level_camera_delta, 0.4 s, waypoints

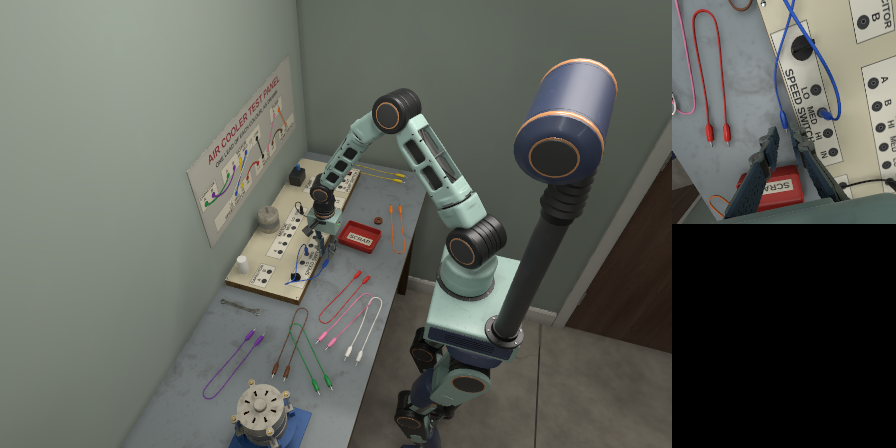R -54 1183 1015, 0 100 -1, -92 0 39, 20. Base. Camera 1245, -1 72 69, 100 2 0

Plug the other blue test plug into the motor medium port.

R500536500500500500499 B500500500
